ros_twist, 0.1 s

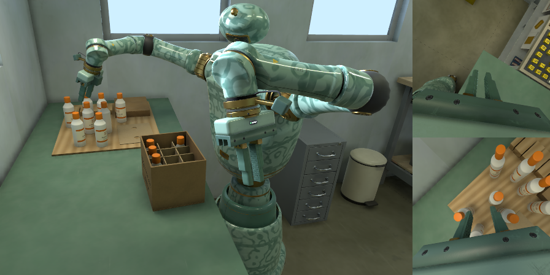R 560 -440 200, 26 -29 -92, -73 -68 1, 40. L 457 487 294, -1 35 -94, 100 0 -1, 16. Base. Camera 819 862 617, -50 -75 -43, -84 54 4

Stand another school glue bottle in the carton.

right_twist: {linear: {x: 0.064, y: -0.239, z: 0.005}, angular: {x: -0.13, y: -0.02, z: -0.35}}
right_gripper: {position: 0.043}
left_twist: {linear: {x: 0.000, y: 0.000, z: 0.000}, angular: {x: 0.00, y: 0.00, z: 0.00}}
left_gripper: {position: 0.016}
cmd_vel: {linear: {x: 0.000, y: 0.000}, angular: {z: 0.00}}
